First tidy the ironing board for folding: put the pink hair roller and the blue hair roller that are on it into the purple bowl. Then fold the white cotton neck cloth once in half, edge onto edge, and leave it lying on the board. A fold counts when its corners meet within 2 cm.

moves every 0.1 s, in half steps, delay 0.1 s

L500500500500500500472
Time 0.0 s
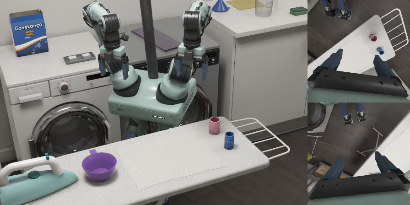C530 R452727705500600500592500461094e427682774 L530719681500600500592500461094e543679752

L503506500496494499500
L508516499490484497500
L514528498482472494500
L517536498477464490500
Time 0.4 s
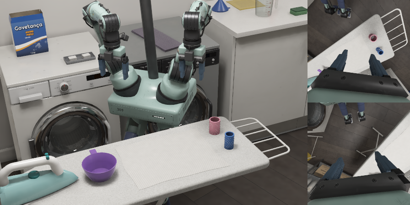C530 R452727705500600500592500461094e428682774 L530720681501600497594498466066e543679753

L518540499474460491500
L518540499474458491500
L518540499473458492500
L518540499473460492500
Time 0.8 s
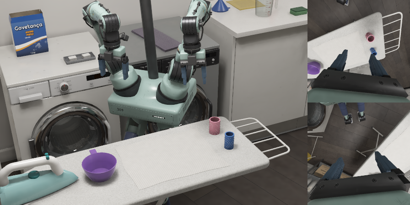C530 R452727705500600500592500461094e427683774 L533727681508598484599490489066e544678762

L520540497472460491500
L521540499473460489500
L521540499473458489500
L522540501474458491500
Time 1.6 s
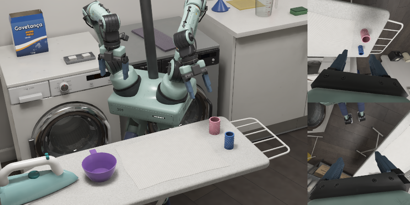C530 R452727705500600500592500461094e428683774 L540740680531588464591484539066e540676773

L520538503473458492500
L520538503472458491500
L520538503472458491500
L522538504474460491500
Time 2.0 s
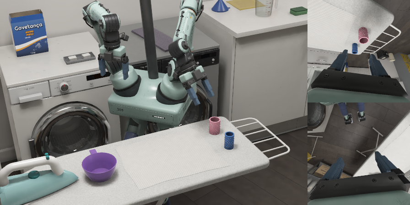C530 R452727705500600500592500461094e428682774 L544746681545580461578487562066e535675773

L522538504474460491500
L521538506473458492500
L521536506473460492500
L518534506476464492500
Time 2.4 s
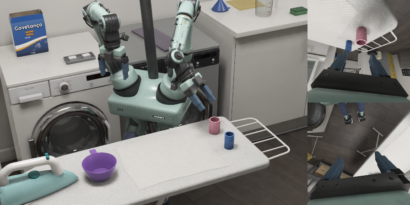C530 R452727705500600500592500461094e428682774 L548753682558572461560494579066e532675769

L515524504482474494500
hold
L503504500
hold
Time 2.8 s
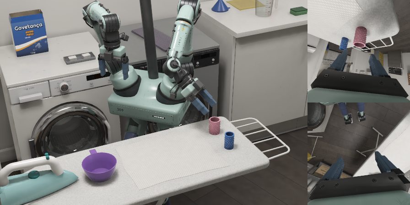C530 R452727705500600500592500461094e428682774 L550757682566566463549500587066e532676762

hold
L500502500
L504512498
L509526494
L516542489
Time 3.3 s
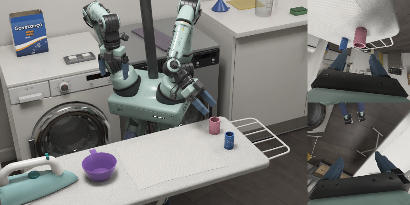C530 R452727705500600500592500461094e427682774 L550757682566566463548500587066e532676762

L521552486
L525554484
L525552484
L522544487
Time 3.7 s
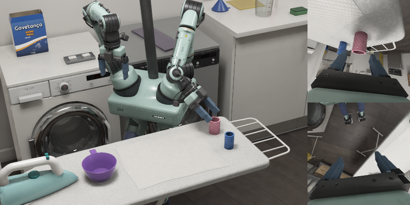C530 R452727705500600500592500461094e427682774 L553766680566566464548500588066e535677755

L518536489
L512522494
hold
hold
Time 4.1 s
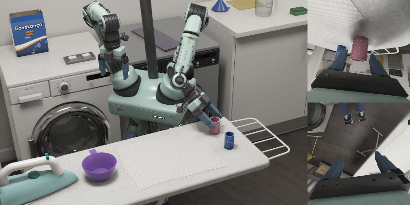C530 R452727705500600500592500461094e427682774 L556771678566566464548500588066e539680748

L500500500
L500500500500500500497
hold
L500500500500500500497
hold
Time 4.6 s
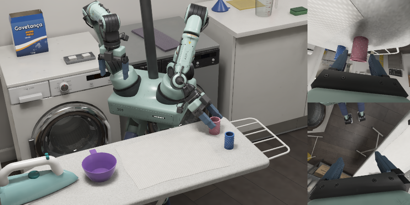C530 R452727705500600500592500461094e428682774 L556771678566566464548500587063e539680748

L500500500500500500497
hold
L500500500500500500497
hold
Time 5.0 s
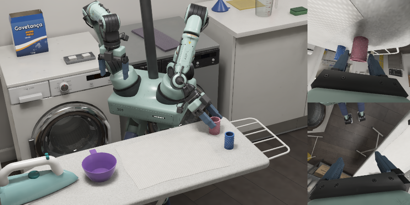C530 R452727705500600500592500461094e428683774 L556771678566566464548500587057e539680748

L500500500500500500497
hold
L500500500500500500497
hold
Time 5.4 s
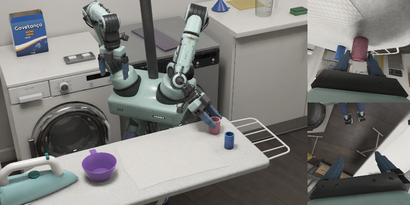C530 R452727705500600500592500461094e428682774 L556771678566566464548500587051e539680748

L500500500500500500497
hold
L500500500500500500497
hold
L500500500500500500497
L500500500500500500497
L500500500500500500497
L500500500500500500497
L500500500500500500497
L500500500500500500497
L500500500500500500497
L498490499500500500497
L494472501500500500497
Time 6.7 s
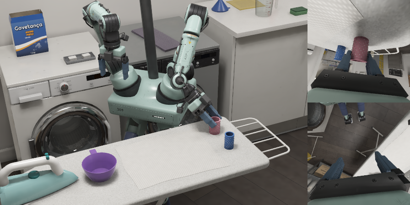C530 R452727705500600500592500461094e428682774 L556771678566566464548500587045e539680748

L488442503500500500497
L478410509500498500497
L464398501500504500497
L444404485500514500497
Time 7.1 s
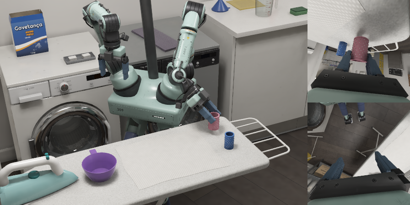C530 R452727705500600500592500461094e428683774 L555764678566566464548500588045e536677754

L422434461500526500497
L403462439500536500497
L390486424500544500497
L380498416500548500497
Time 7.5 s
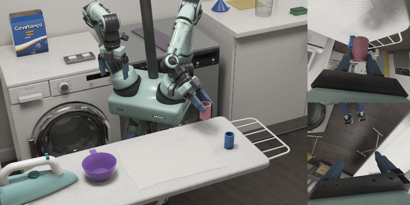C530 R452727705500600500592500461094e428683774 L544751674561566456558500581045e534676760

L375502413500550500497
L373502413500550500500
L373502413500550500500
L374502414500550500500
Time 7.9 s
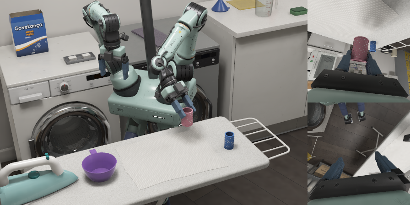C530 R452727705500600500592500461094e427682774 L524751660547566442578500563045e538680747

L374504414500550500500e518556398
L374504414499550502500e511562400
L373504416499550502500
L373502416497550500500
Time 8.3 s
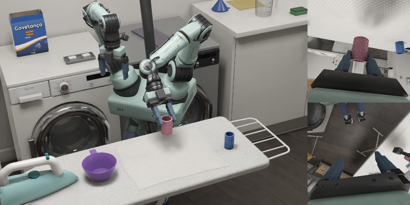C530 R452727705500600500592500461094e427683774 L502751646529567431592499538045e541689730

L370502416497550500500
L370502416498550499497
L372502418500550500497
L373502419500550500500e454572428
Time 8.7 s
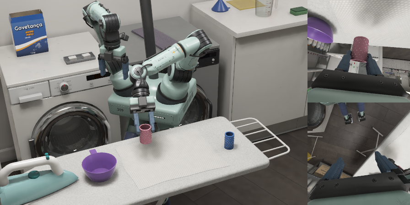C530 R452727705500600500592500461094e428683774 L481752632508566425599500511045e538699716

L372502420499550502500e446576432
L372502420499550502500e436582436
L374502422499548502500
L379500425499548502500
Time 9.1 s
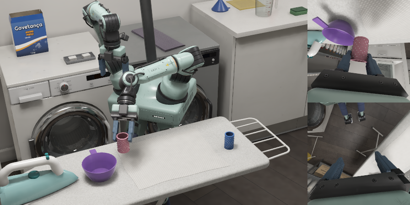C530 R452727705500600500592500461094e427682774 L460752619487567426598500483045e529712704

L394500434497542500500
L416500449497534500500
L445500466497522500500
hold
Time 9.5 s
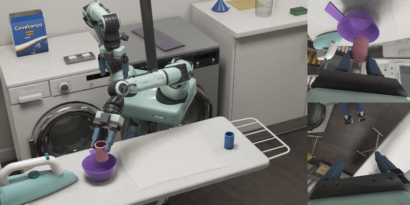C530 R452727705500600500592500461094e428683774 L442753608470566432591500459045e514724698

L490498493
hold
hold
hold
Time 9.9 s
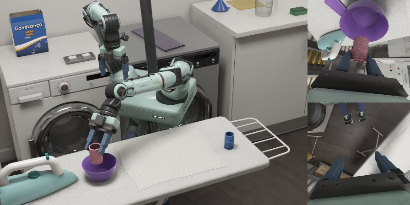C530 R452727705500600500592500461094e428683774 L438752605466566433589500455045e510727698

L499514502
L497530500
L497554500500500500497
L497568498500500500497
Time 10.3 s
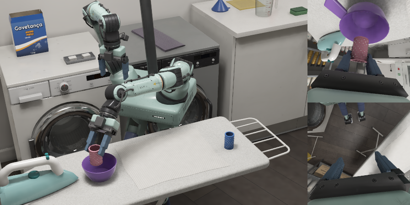C530 R452727705500600500592500461094e428683774 L438755605466566433589500455045e510727697

L497572498500500500497
L497562498500500500497e508528489
L498550499500500500497
L500540500
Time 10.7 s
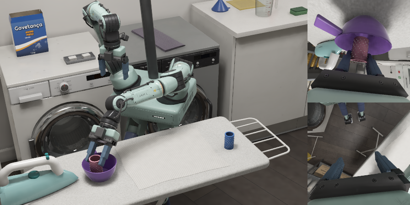C530 R452727705500600500592500461094e428683774 L437766605466566433589500455045e512731696

L500524500500500500497
L499512502500500500509
hold
L500502500
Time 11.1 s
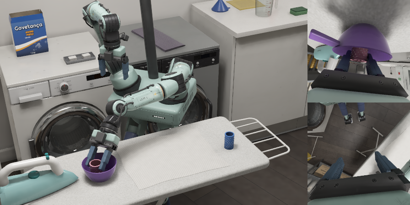C530 R452727705500600500592500461094e427682774 L437770605466566433589500455054e513733695

hold
hold
hold
L500482500
L502462501500500500504
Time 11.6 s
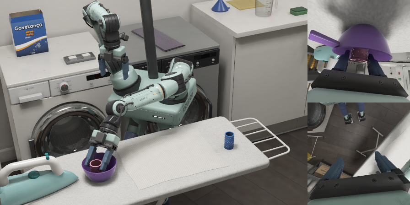C530 R452727705500600500592500461094e427682774 L437770605466566433589500455054e513733695

L508428503
L521410509
L553420520503502500500
L586446533504502498500e595448514
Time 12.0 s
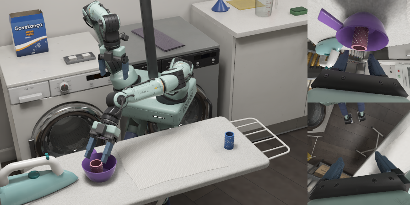C530 R452727705500600500592500461094e427682774 L439759606466566433589500455058e513729696

L613478543505502496500e627450521
L624494549505502496500
L627504551505504496500
L627506551507504498500
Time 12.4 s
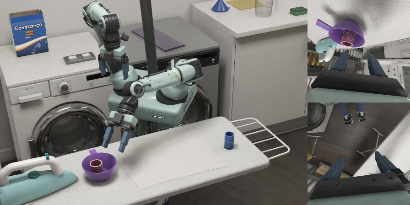C530 R452727705500600500592500461094e427682774 L457754612466568435589500454058e530721699

L627508551507504498500
L628508550507502498500e603460563
L628508550505502496500e596464568
L626508548505502496500e591470572
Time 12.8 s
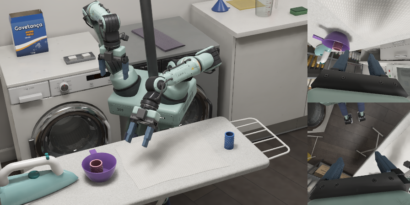C530 R452727705500600500592500461094e427683774 L478755621466570438588500452058e549712709

L626506548505504496500e584474574
L626506548507504498500e580482576
L628506550e580492576
L628506550505502496500e581502575
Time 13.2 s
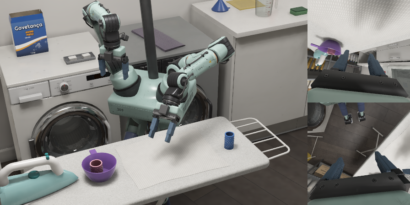C530 R452727705500600500592500461094e427683774 L499756629466573440587500451058e563708721

L628506550505502496500
L628506550505502496500
L629506548506502499500
L628506550506502499500
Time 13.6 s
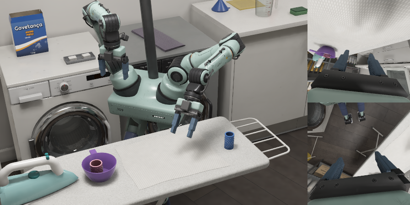C530 R452727704500600500592500461094e427682774 L519757637467575443586499450058e576708733

L629504548506504499500
L629506548505504496500
L629506548505504496500
L626506548505502496500
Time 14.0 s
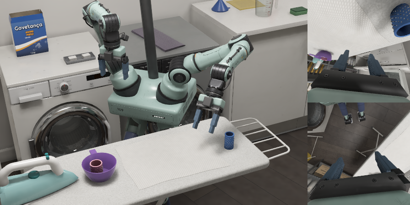C530 R452727705500600500592500461094e427682774 L541758645467577445585500448058e588715745

L622506548505502496500e539544557
L613504543
L591504536504502498500
L566502525
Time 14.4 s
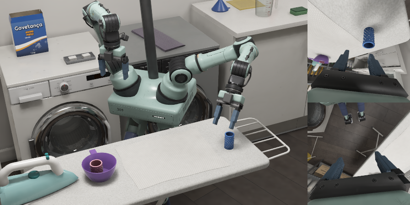C530 R452727705500600500592500461094e427682774 L561759653467579448585500447058e595722755

L536502515
hold
hold
hold
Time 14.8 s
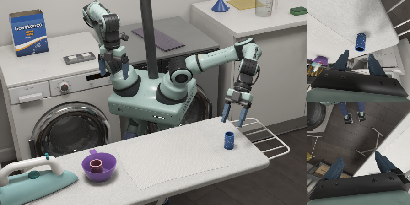C530 R452727705500600500592500461094e428683774 L567759655467579449584500446058e597725759

hold
L499518492
L498536486
L494556478
L490562477
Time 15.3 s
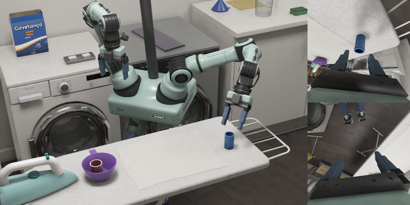C530 R452727705500600500592500461094e428683774 L567762654467579449584500446058e597725758

L488560476
L487550480
L492532487
hold
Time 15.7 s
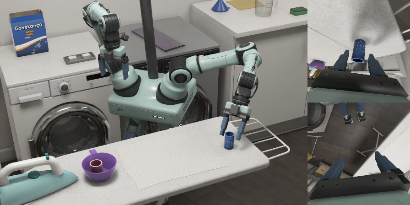C530 R452727705500600500592500461094e428683774 L565772650467579449584500446058e598729754

hold
L500502500
L500500500500500500497
hold
L500500500500500500497
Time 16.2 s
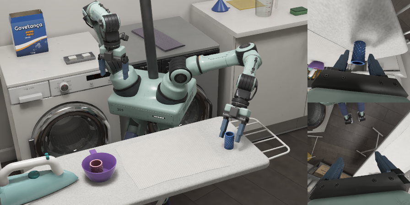C530 R452727705500600500592500461094e428683774 L565773650467579449584500446055e598729754

L500500500500500500497
L500500500500500500497
L500500500500500500497
L500500500500500500497
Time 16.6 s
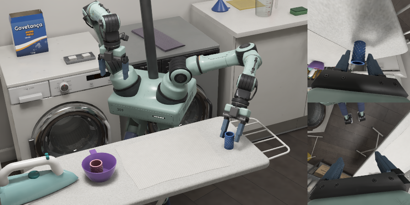C530 R452727705500600500592500461094e428683774 L565773650467579449584500446049e598729754

L500500500500500500497
L500500500500500500497
L500500500500500500497
L500500500500500500497
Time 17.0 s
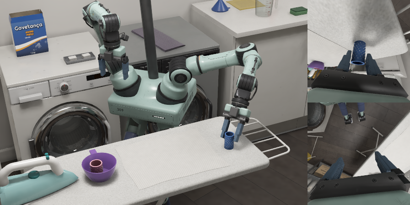C530 R452727705500600500592500461094e428683774 L565773650467579449584500446043e598729754

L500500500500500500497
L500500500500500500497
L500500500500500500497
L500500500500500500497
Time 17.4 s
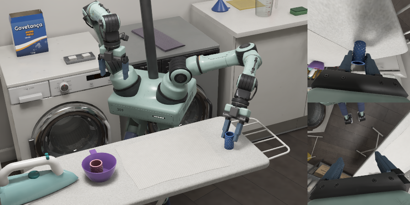C530 R452727705500600500592500461094e428683774 L565773650467579449584500446037e598729754

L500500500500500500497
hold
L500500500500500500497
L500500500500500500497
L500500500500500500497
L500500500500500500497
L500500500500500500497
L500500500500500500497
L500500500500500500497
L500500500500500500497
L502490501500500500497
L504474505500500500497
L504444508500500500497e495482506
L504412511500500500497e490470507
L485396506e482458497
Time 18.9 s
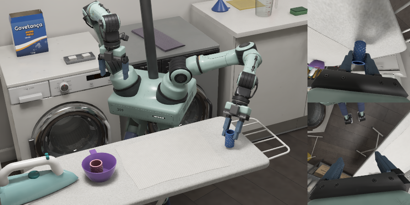C530 R452727705500600500592500461094e428683774 L565770651467579449584500446037e597728754

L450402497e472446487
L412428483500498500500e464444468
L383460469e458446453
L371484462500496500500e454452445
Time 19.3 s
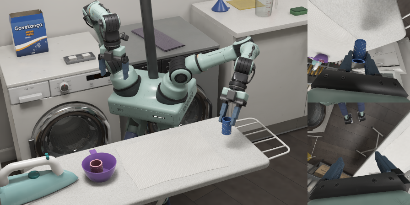C530 R452727705500600500592500461094e428682774 L559754651468579449585500447037e593720753

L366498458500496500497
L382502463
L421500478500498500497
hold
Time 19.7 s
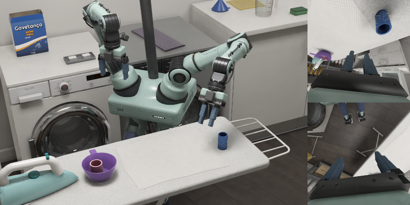C530 R452727705500600500592500461094e428683774 L538752644469580448586500448030e585712743

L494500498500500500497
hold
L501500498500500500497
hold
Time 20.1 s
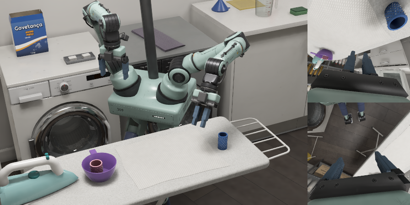C530 R452727705500600500592500461094e428683774 L533752643469580448586500449024e583710741

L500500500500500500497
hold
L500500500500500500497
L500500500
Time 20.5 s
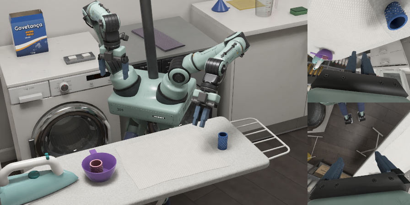C530 R452727705500600500592500461094e428683774 L533752643469580448586500449018e583710741

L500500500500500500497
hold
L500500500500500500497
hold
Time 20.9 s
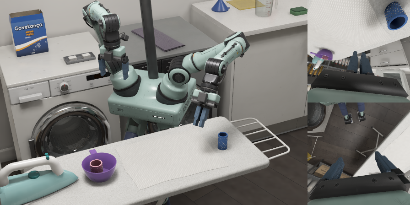C530 R452727705500600500592500461094e428683774 L533752643469580448586500449012e583710741

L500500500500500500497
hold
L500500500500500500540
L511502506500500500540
